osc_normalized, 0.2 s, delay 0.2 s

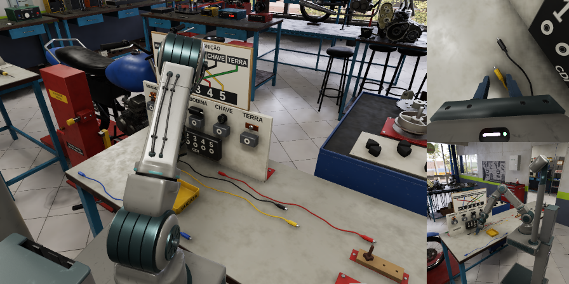R 542 263 27, 29 35 -89, 78 -62 0, 37. Base. Camera -230 -280 714, 77 35 -54, 41 -91 -1

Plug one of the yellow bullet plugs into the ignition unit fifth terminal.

[0.013, 0.011, -0.018, 0.000, 0.000, 0.000, 0.33, 0.000, 0.000, 0.000]
